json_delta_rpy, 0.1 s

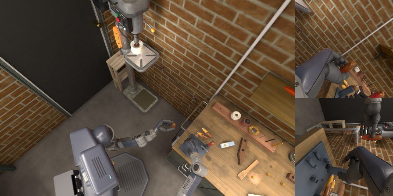R 610 14 83, 63 37 -68, -47 88 4, 17, tips 15 25 124, 15 69 126, 6 44 74, -10 40 66, -21 39 59. L 518 146 180, 90 -44 -1, -44 -90 0, 16, tips 15 -30 124, 22 -61 126, 4 -61 126, -13 -60 121, -28 -56 109. Base. Camera 252 -101 1295, 14 41 -90, 93 -36 -1

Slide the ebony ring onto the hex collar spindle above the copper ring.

{"right": {"position": {"x": -0.9, "y": -0.9, "z": -5.1}, "rotation": {"roll": -0.1, "pitch": 0.2, "yaw": 0.1}}, "left": {"grip": 0.02}}
